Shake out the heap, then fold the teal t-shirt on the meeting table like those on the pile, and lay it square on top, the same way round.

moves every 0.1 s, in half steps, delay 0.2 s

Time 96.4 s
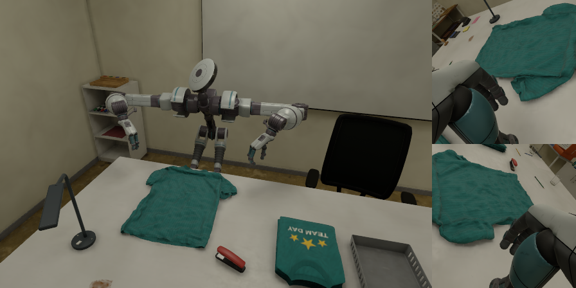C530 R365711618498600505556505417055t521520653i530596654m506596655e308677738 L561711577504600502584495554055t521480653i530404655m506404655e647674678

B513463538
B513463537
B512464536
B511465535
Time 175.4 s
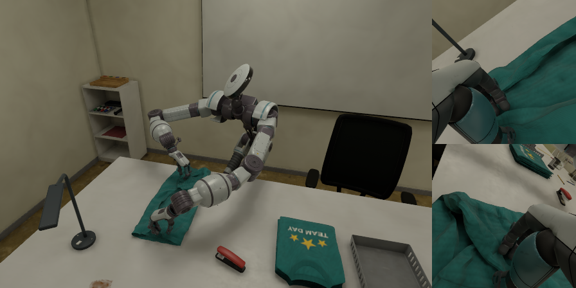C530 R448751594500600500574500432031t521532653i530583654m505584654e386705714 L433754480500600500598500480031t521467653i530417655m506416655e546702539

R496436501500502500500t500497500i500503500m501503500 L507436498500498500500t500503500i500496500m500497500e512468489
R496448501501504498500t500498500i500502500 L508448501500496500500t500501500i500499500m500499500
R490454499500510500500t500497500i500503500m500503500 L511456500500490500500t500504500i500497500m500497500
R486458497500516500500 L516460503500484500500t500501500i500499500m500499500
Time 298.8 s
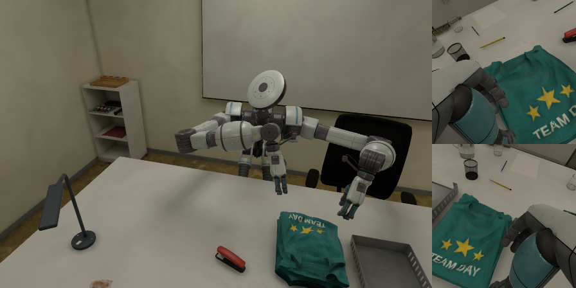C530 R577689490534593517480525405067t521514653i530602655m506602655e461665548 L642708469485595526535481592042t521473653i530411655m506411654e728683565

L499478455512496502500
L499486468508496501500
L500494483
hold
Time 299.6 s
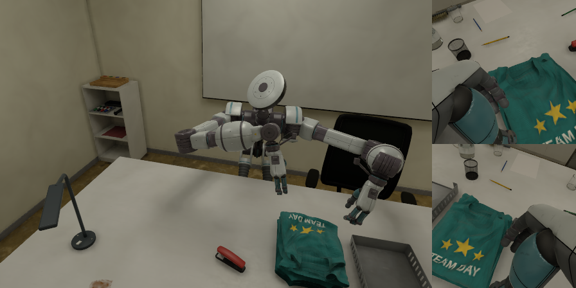C530 R578689490534593517480525405067t521514653i530602655m506602655e461665548 L642701457481591536531471590042t521473653i530411655m506411654e718682551

R501518449 L487506470501502498500
R502524435504498501500t500503500 L485508463501502496500t500501500m500499500
R501528430e528508482 L484512462501502496500e471494473
R501530430502500501500t500506500i500497500m500498500 L484514462
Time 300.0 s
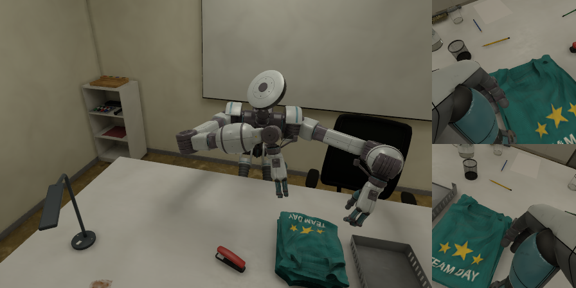C530 R578691483533593518480526405064t521516653i530600655m506600655e465667545 L640702453482591537532470590042t521473653i530411655m506411654e714682547

R502530435501500503500t500502500m500497500 L485516465499502497500
R501534437501498503500t500505500i500496500 L482518466499502497500i500499500
R502536439501498503500t500500499i500499500 L484522467499502496500
R500538439502500501500t500502500i500498500m500499500 L484524467
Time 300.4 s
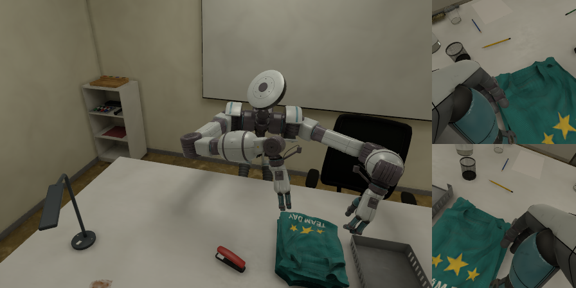C530 R578696470532592521480528406058t521520653i530598655m506599655e470668542 L637704446484591537532469589043t521473653i530411655m506410654e709682542

R502538441502500501500t500507499i500494499m500496499e531510485 L486524467499502497500
R501540443501500503500t500502500i500497500m500497500 L485526469499502497500t500501500m500499500
R502538446501498503500t500502500i500498500m500498500 L485526469499502496500
R502542448t500505500i500496500m500497500 L485528471
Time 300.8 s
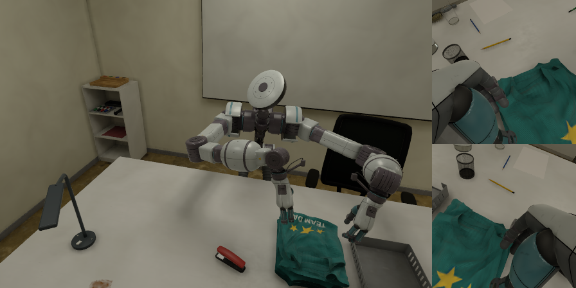C530 R578704458531592524481530407053t522522653i530595654m506596655e476672539 L634709439486592538533468589043t521473653i530410655m506410654e703683537

R502544448502498501500t500498500i500501500m500499500 L485530471
R503548450501498503500t500502500i500498500m500498500 L487534472499502496500
R504550453501498503500t500498500i500501500 L488536473
R501552454501498503500i500499500e538514488 L486540474499502496500
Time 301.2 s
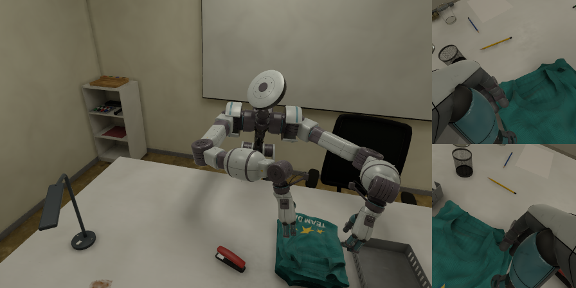C530 R579714445529592527483532407046t522525653i530592654m506593654e486676535 L631716432489592538533467589044t521474653i530410655m506409655e696685532

R501556456501498503500t500501500i500499500m500499500 L488546474499502496500
R504556459501498503500t500506500i500496500m500498500 L486548478
R501550466501500503500t500500501i500500501m500499500 L491544482501502498500e482508490
R502534475499500502500t500499500i500501500 L494532487
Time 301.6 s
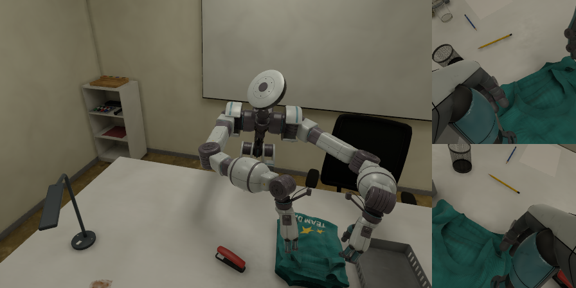C530 R579725436526592529484534407045t522525653i530591654m506592654e495680532 L628724426492592538534466588044t521474653i530410655m506409655e690688528

R500518489 L496512494498502499500
L498504499
hold
R502500501500500500500
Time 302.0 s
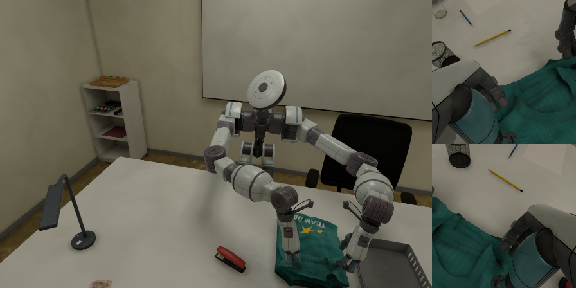C530 R579731432526592530484534407044t521526653i530591654m506591654e499682532 L627730424494592539535466587044t521474653i530410655m506409655e689688527

hold
hold
R500512500 L500512500
R501524498 L499526502
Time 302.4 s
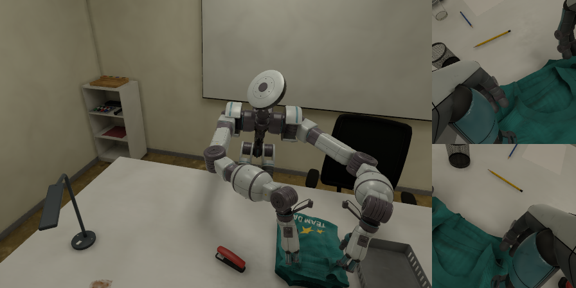C530 R580731432526592530484534407045t521526653i530591654m506591654e499682532 L627730424494592538535466588044t521474653i530410655m506409655e689688527

R503534499 L499536502
R503532497 L499536502
R503532499e503508499 L499536502
R503528499 L499532502
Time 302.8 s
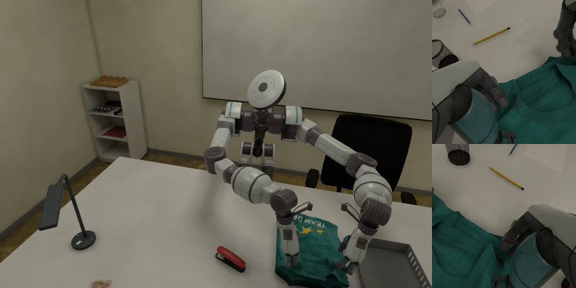C530 R580735432526592530484534407045t521526653i530591654m506591654e499685532 L627734425494592538535466587044t521474653i530410655m506409655e689690528

R503518499 L499518502
hold
R500502500
hold
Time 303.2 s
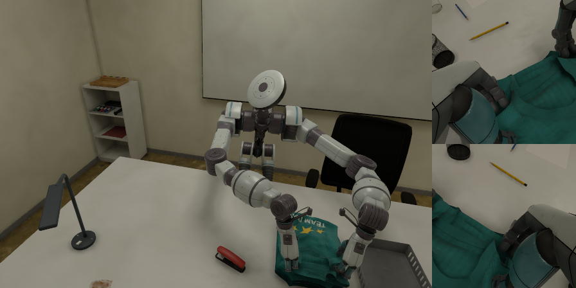C530 R580741431526592530484534407045t521526653i530591654m506591654e500687532 L627741425494592538535466587044t521474653i530410655m506409654e689693528

L500502500
hold
hold
L500502500
hold
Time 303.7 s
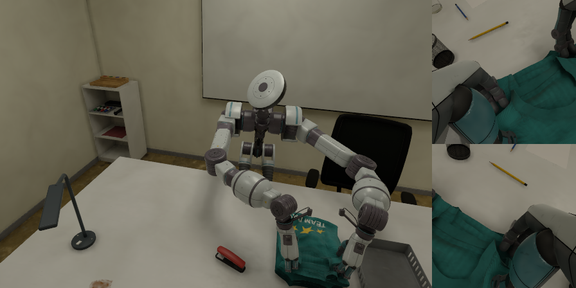C530 R580741431526592530484534407045t521526653i530591654m506591654e500687532 L627741425494592538535466588044t521474653i530410655m506409654e689693529

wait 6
Lt501499500i500501500
Rt500505500i500497500m500498500 Lt501495500i500503500m500502500
Rt501510498i500494499m500497499 Lt501492499i500505499m500503499
Rt501513498i500492499m500495499 Lt501492499i500505499m500503499
Rt501517496i500488497m500493498 Lt501489498i500508499m500505499
R500502500t501515497i500490498m500493499 L501502498t501488497i500508498m500505499
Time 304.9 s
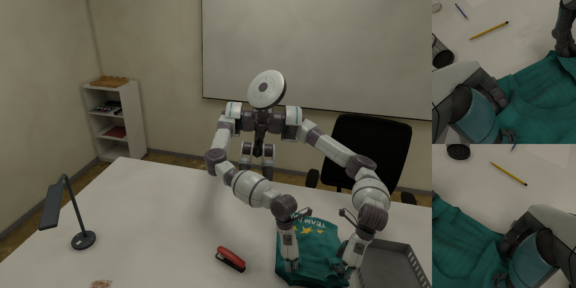C530 R580741431526592530484534407035t522532652i530587654m506588654e500687532 L627741425494592538535466588036t522469653i530414654m506411654e689693529

R500504500t501517495i500488497m500492498 L499504497t501482495i500512497m500508498
R499504497t501511497m500494499 Lt501484495i500511497m500507498
R499504497t501510497i500492498m500494499 L501504498t501484495i499512497m500508499
Rt500506499i499494499 L501504498m500506499
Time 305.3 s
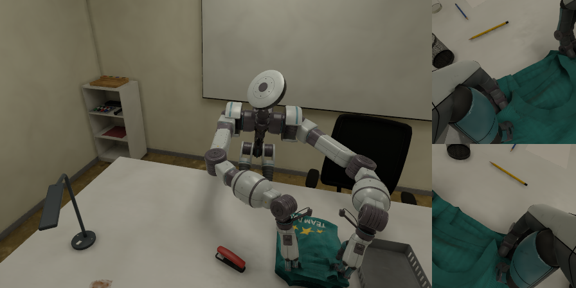C530 R580741431526592530484534407009t523548649i530575651m506581652e500687532 L627741425494592538535466588015t523456650i530423652m506417653e689694528

R500502500t501510497i499491498m500495499 Lt501488496i500510497m500506499
R500502500m500495500 L498502499t501489497m500505500
R498504499t501515494i500488496m500493499 L501502498t501486495i500513496m501505499
R499504497t501514495 L501504498t501487495m501505499
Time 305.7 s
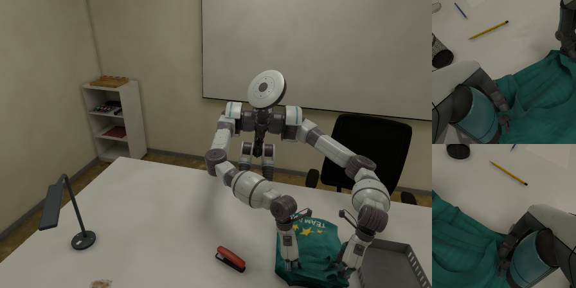C530 R580742431526592530484534407003t523551649i529573652m506576652e500687532 L627742424494592538535466587000t523447648i529428652m506425651e689694528

R499504497t502519493i500485495m501493498 L501504498t501484494i499516495m500505499
Rt502520492i500484495m501493498 Lt501483493i499517494
R500504500t502521491i500483494m501492497 L501504498t502481492i499518494m500505499
Rt502522491i499482494m500492497 Lt502480491i500519493m500505498
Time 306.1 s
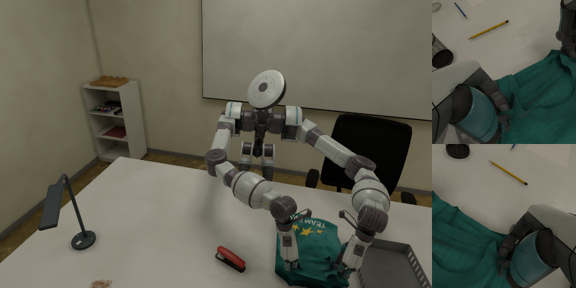C530 R580743431526592530484534407001t523551650i530572653m506573653e500688532 L627743424494592538535466588000t523446649i530428653m506430651e688694528

R501504498i499482493m500492497 L498504499m500505498
Rt502523490m500491497 L498502499t502479491i500520492m500505498
Rt502524489i499481492 Lt502479491
Rm501490496 Lm501505498
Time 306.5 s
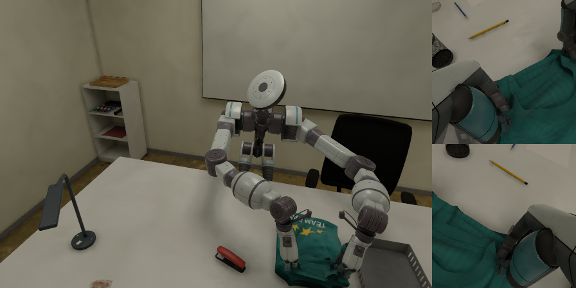C530 R580743430526592530484534407000t523551650i530572654m506572653e500688532 L626743424494592538535466588000t523447649i530429653m506432651e688694528

Ri499480492 Lt502478490
Lm501506498
Li499521492
R500502500t503525489
hold
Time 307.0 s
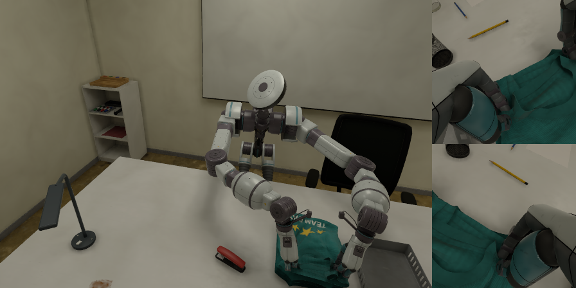C530 R580743430526592530484534407000t523551650i528572654m506571653e500688532 L626743424494592538535466588000t523447650i529429654m506432652e688694528

Lt503477490
R500502500 Li501521491m500506497
hold
L500500500t503476489
hold
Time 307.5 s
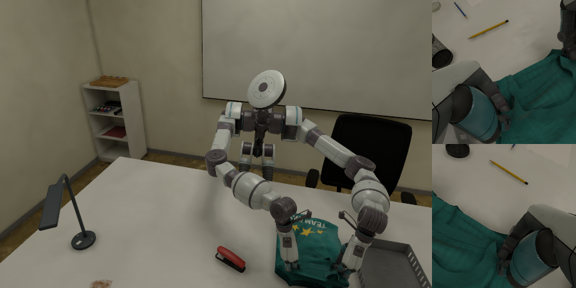C530 R580744431526592530484534407000t523551651i528572654m506571654e500688532 L626743424494592538535466588000t523447650i531429654m506433652e688694528

hold
Lm500507497
hold
hold
Li498522491
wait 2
Lt502476489
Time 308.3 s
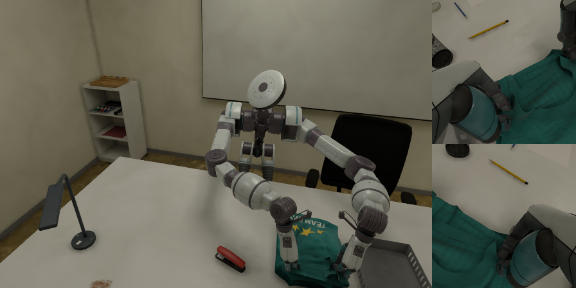C530 R580744430526592530484534407000t523551651i528572654m506571654e500688532 L626743424494592538535466588000t523446650i533430654m506433652e688694528

Li495520491
hold
hold
Li499521491
hold
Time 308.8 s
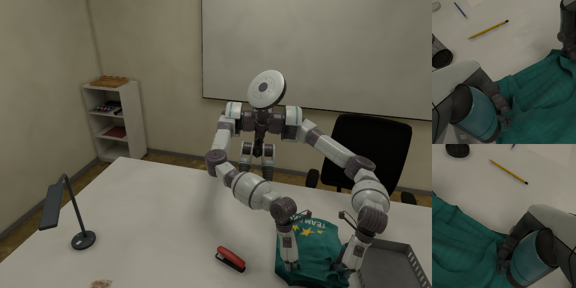C530 R580744430526592530484534407000t523551651i528572654m506571654e500688532 L626743424494592538535466588000t521446650i529430654m505433652e688694528

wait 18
R498494499 L499494497
R498490499 L499488496
R496486499 L498484495
R496488499 L498486495
R497486497 L498488495
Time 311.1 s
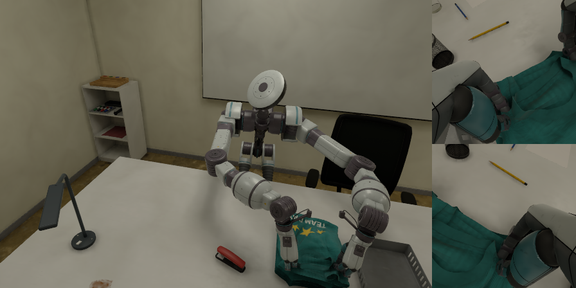C530 R580742430526592530484534407000t523551651i528572654m506571654e500688532 L626741423494592538535466588000t521446650i529430654m505433652e688694528

R497488497 L499488496
R497488497 L499486496
R498488499 L498486495
R498492499 L498490495
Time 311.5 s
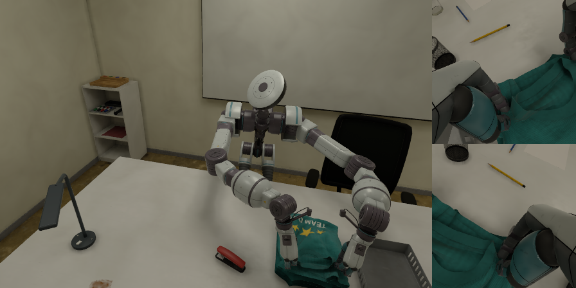C530 R579740430526592530484534407000t523551651i528572654m506571654e500687532 L626739422494592538535466588000t521446650i529430654m505433652e686693527

hold
hold
hold
hold
hold
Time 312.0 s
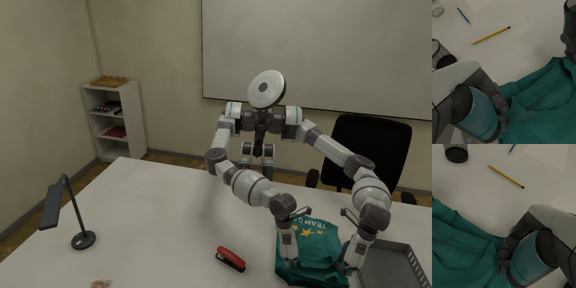C530 R579738430526592530484534407000t523551651i528572654m506571654e500686532 L626737421494592538535466588000t521446650i529430654m505433652e685692526

R500498500
hold
R500498500
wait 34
R498498499 L499498497
R497494497 L498494495
R495492496 L496490492
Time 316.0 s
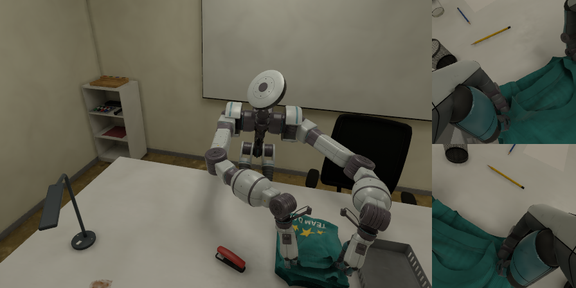C530 R579738430526592530484534407000t523551651i528572654m506571654e500686532 L626737421494592538535466588000t521446650i529430654m505433652e685692526

R493492495 L495490490
R494494494 L493492489
R492494493 L491494488
R492496493 L493496489
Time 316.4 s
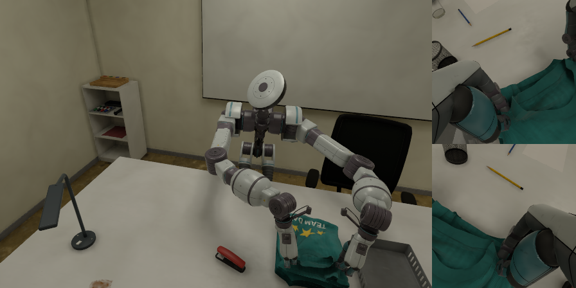C530 R578737429526592530484534407000t523551651i528572654m506571654e500685531 L625736420493592538534466588000t521446650i529430654m505433652e684691525

R492498493 L496496488e486488491
R494500494 L494498487
R494502494 L494500487
R494504494 L493504489
